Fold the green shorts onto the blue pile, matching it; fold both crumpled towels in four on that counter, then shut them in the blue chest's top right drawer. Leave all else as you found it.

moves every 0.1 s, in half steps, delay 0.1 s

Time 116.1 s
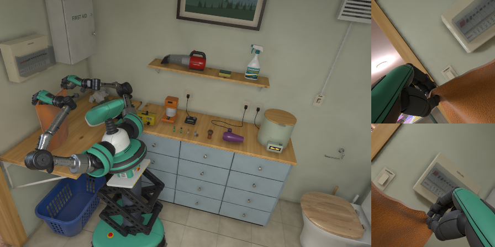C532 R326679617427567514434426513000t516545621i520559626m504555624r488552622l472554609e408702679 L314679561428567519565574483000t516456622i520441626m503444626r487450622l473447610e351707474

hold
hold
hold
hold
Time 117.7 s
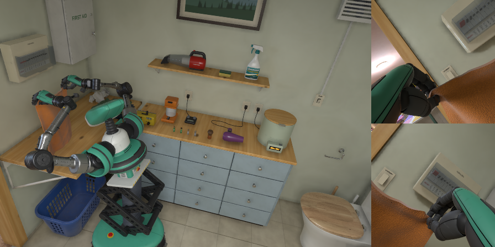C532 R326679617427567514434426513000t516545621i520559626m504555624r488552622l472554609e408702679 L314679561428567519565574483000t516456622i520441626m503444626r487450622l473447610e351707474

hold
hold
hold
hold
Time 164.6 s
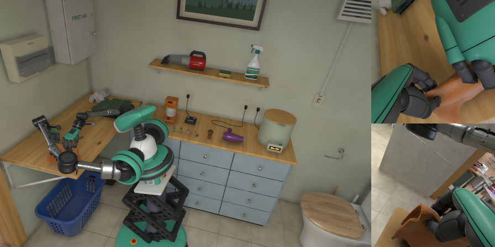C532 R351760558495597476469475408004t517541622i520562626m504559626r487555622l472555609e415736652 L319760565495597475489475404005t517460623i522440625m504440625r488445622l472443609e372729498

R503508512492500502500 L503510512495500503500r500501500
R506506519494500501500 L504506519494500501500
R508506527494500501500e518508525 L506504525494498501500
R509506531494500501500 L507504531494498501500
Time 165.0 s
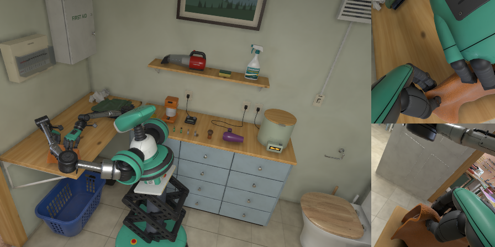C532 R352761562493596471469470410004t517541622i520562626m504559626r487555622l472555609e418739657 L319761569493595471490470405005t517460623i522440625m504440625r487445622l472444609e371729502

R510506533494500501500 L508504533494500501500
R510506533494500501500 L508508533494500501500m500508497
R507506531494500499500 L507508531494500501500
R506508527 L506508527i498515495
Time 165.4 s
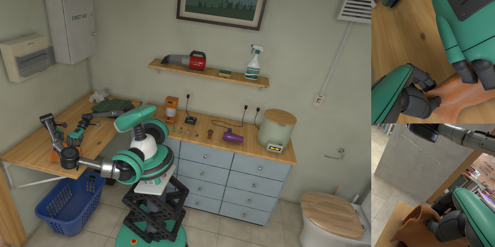C532 R354763568492594467470467411004t517541622i520562626m504559626r487556622l472555609e422743662 L321763575493594467490467406005t517460623i522440625m504440625r487445622l472444609e371729509

R508510525498500500500 L506510525498500502500
R508510525 L505512523498500502500
R507514523498500500500 L508512525t501477490i499515494m500508497r500502500
R506516525496500501500 L506514525498500500500
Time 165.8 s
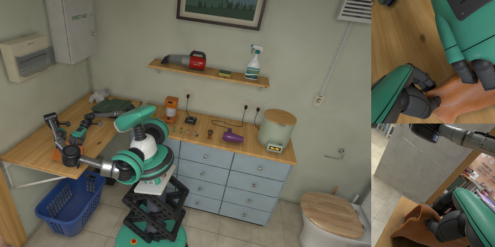C532 R355766574492594466470465411004t517541622i520562626m504559626r487556622l472555609e426746666 L322766581492594466490465407005t517460623i521441625m504440625r487445622l472444609e371729513

R506516525 L505516523496500501500t501476489i499516494
R508516525498500500500 L505518523m501509496l500501500
R507514521e518506514 L505516523498500500500i498516494
R503510514e510500510 L503510514
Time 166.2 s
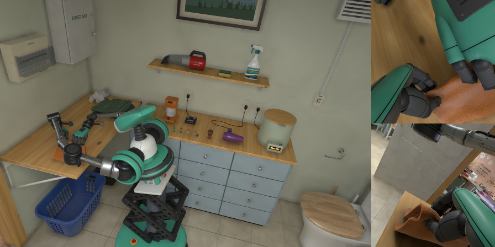C532 R356769579492593464470463412004t517542622i520562626m504560626r487556622l472555609e430749669 L323769586492593463490463408005t517460623i522441626m504441625r487446622l472445609e372731518

L501502504
hold
hold
hold
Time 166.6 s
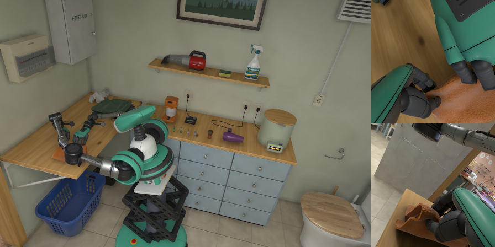C532 R356770580492593464470463412004t517542622i520562626m504560626r487556622l472555609e430748670 L323770587492593463490463408004t517460623i521441626m504441625r487446622l472445609e372731518

R505510511 L503510512
R507520523 L505520523
R508524527 L506524527
R506524527 L506524527e504504519
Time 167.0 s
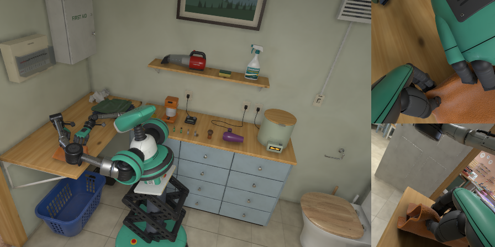C532 R357773584492593464470463412004t517542622i520562626m504560626r487556622l472555609e433751671 L324773591492593463490463408004t517460623i521441626m504441625r487446622l472445609e372733521

R508524525 L505524523e504504518
R507520523 L505522521
R506520517 L506520519
R504516516 L504516516
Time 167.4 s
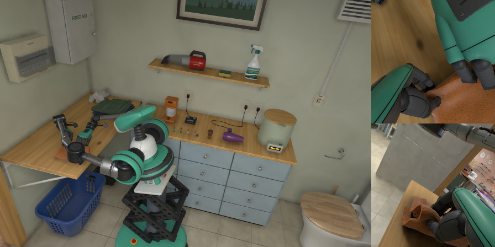C532 R358778589492593464470463412004t517542622i520562626m504560626r487556622l472555609e436753673 L326778596492593463490463408004t517460623i521441626m504441625r487446622l472445609e373734525

R503514514 L503514514
R503512512 L503512512
hold
hold
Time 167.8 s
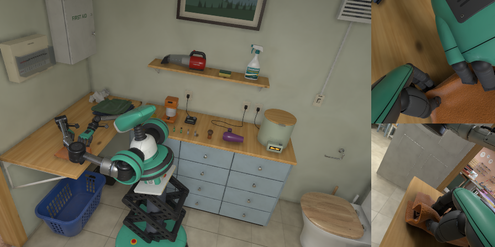C532 R359781591492593464470463412004t517542622i520562626m504560626r487556622l472555609e438754674 L326781598492593463490463408004t517460623i521441626m504441625r487446622l472445609e373735527

hold
R502500500
Rt501517493i500484495m501492497 L500500500t501478491i499515495m501508497r500501499
R500498500502500500500t500515494i500485495 L500500500504500499500t500488496i500510497m501506498r500499499l500498500
R500498500504500499500t500513495i500486495m500493497 L500498500506500499500t499502500i500502499m500501499r500495499l500494500
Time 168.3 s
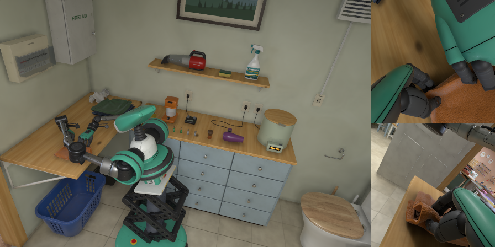C532 R359781591492593464470464412005t517541622i520562626m504560626r487556622l472555609e437754674 L326781598492593464490464407005t517460624i521441626m504441626r487445622l472445609e373736526

R502498500506500499500t499505499i500491497m500496498r500501500l500503500 L500498500506500499500t498506501i500499500m500499500r500494500l500493500
R502498502506500499500t498494502i501499499m500502499r500506500l500507500 L500498502504500499500t497508500i499497499m500497499r500492500l500492500
R502498502504500499500t498491502i501501499m500503499r500507499l500508500 L500498502504500499500t497507500i500496499m500497499
R501498504504502499500t498491501i501502499m500504499r500507499l500507500 L503498503506500499500t498507500i500496500m500496500r500496500l500495500
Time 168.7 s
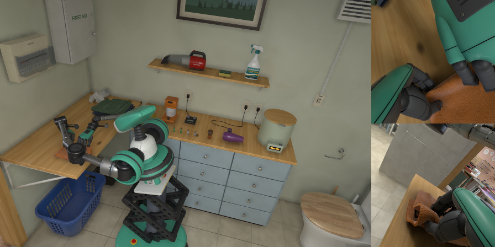C532 R359781591493594468470467410013t516534624i521562626m504562626r487561622l472561609e437753674 L326781599493594468490467406017t515469624i521438625m504438625r487437622l472436609e372736525

R501496504506500499500t498491500i500504499m500505499r500506500l501507500 L503496503506500499500t499507500i500496500m500496500r500497500l500496500
R501496504506500499500t499493500i500503500 L501496504506500499500i500495500m500495500r500495500l500494500
R503496503506500499500i500505500m500504500r500504500l500506500 L501496504506500499500t501502500
R503496503506500499500t500497500i500504501m500504501r500504500l500505500 L503496503506500499500t501502500i500495500m500496500r500495500l500495500
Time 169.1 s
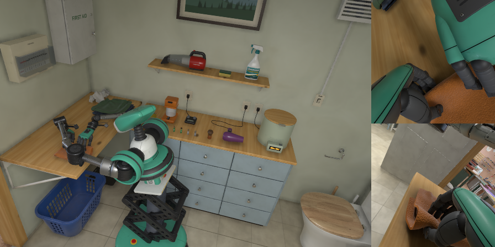C532 R359780593494596473469472409028t514525625i521567625m504568625r487568622l473570609e437751674 L326780600494596473490472405029t515475624i521432625m504432625r487431622l472429609e372737524

R501494506t501497500i500505501m500505501r500505500l500505500 L503496505504500499500t501503500m500496500r500496500
R501494506504500499500t501497500i500504500m500504500r500505500l500504500 L501496506504500499500t500505500i500495500m500495500r500495500l500495500
R501494506506500499500t500496500i500505500m500505500r500505500l500504500 L501494506506500499500m500496500r500496500
R501494506506500499500t500497500i500503500m500503500r500503500 L502492508506500499500t500504500i500496500m500496500r500496500l500496500
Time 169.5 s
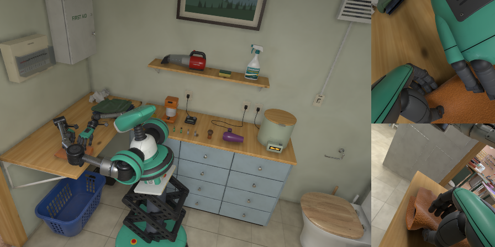C532 R359779594495597476469475408036t515522625i521572626m504573625r487573622l473575609e436750674 L327779601495597476489475404038t515480624i521427625m504427625r487426622l472424609e372737523

R502490508508500498500t500497500i500503500m500503500r500502500l500503500 L503490512508500498500m500498500
R505486511510500498500t500497500i500503500m500502500r500502500l500503500 L506486515510500498500t500502500i500498500m500498500l500498500
R506482515510500498500m500502500r500502500e503476503 L506482517510500498500
R506478517508500498500t500497500i500502500m500502500r500502500l500502500 L506478517508500498500t500502500i500498500m500498500r500498500l500498500
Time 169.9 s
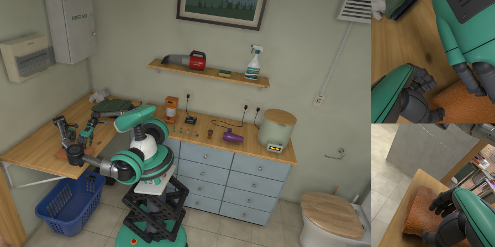C532 R360777597496598482468481407043t515518625i521576626m504576625r487576622l473578609e436746674 L327777605496598482489482402043t515482624i521424625m504424625r487424622l472421609e372737524

R504474519508500498500t500498500r500502500 L504474516508500498500
R505470523508504498500t500498500i500501500m500502500r500502500l500502500 L500470508510498500500t500502500
R508464527510508498500 L498464500512492499500i500499500m500499500l500499500e496486482
R511456530510512498500t500499500i500501500r500501500 L493458495512488497500t500502500i500499500m500499500r500499500l500499500e499482478
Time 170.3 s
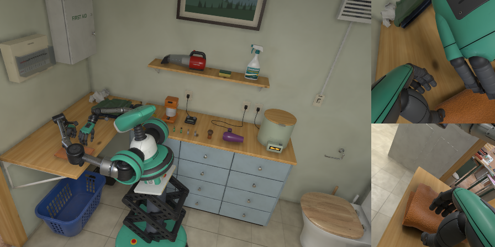C532 R361771602497599488465488407047t515516625i521577626m504578625r487578622l473580609e438742675 L327770607497599489491489401047t515484624i521423625m504422625r487422622l472420609e372735523

R511448532508514498500r500501500 L490450492512486497500
R513448538508514498500t500499500i500502500m500501500r500501500l500501500 L488448491512486497500i500499500m500499500r500498500l500499500
R514448542508514498500r500501500 L486448491512486499500i500499500m500499500l500499500
R512452544506516499500t500498500i500502500m500502500r500502500l500502500 L488452491510482500500t500502500i500498500m500498500r500498500l500498500
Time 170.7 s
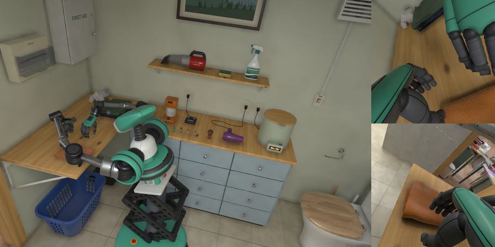C532 R364758612497600495454494411049t515515625i521579626m504579625r487579622l473582609e442737677 L324758605499600499504499400049t515485624i521421625m504421625r487420622l472419609e371732519

R513458548502518500500 L490456490508476500500
R512462553500520500500t500498500i500502500m500502500r500502500l500502500e536484514 L491462490506472501500i500498500m500498500r501498500l500498500
R511464557500522500500e538484514 L491464486504470501500
R510466561500524500500t501498500i500502500m500502500r500502500l500502500e536490512 L491466486504470501500t501502500i500498500m500498500r500498500l500498500
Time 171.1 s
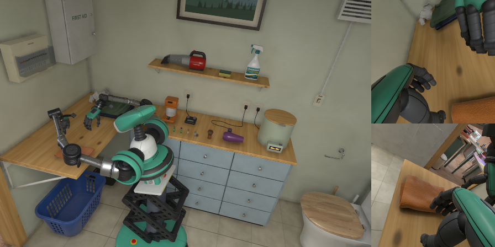C532 R366750624496600496440494420053t514513625i521581626m504581625r487582622l473584609e450733680 L322750603499600503525503403053t515487624i521419625m504419625r488418622l472416609e371728513

R510468563500524500500e533494511 L490468484504470501500
R508476552500516500500e524494507 L493476487504476501500
R503488524502508500500t500499500
L500498498500498500500
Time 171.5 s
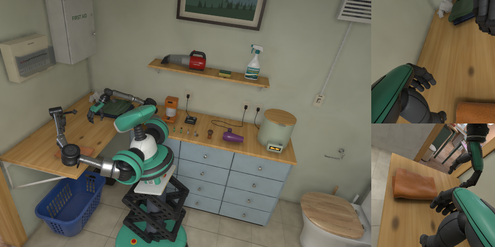C532 R368746633496600496432494427056t515512625i521582626m504582625r487583622l473585609e455732682 L321746601498600505538506408056t515489624i521418625m504418625r487417622l472415609e372725508

hold
R500500500
R498502482500496498500t500503500i500499500m500499500r500499500l500498500 L492492500500498500500
R494510448500490498500t500507500i499497500m500498500 L477482497500496500500
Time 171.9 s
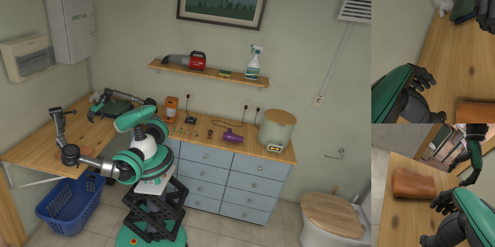C532 R367746631497600496433495426055t515512625i521582626m504582625r487583622l473585609e454732682 L320745601498600505539505408056t515489624i521418625m504418625r487417622l472415609e372725509

R489516425502488500500t500502500i500499500m500499500r500498500l500498500 L466478495500496500500
R488518421502486500500t500508499i500495499m500497499 L464478496500494500500
R489518425502486500500t500499500i500498500m500498500r500498500l500499500 L469478497500494500500
R490518428502486500500t500503500i500498500r500498500l500498500e458492479 L473480498500494502500
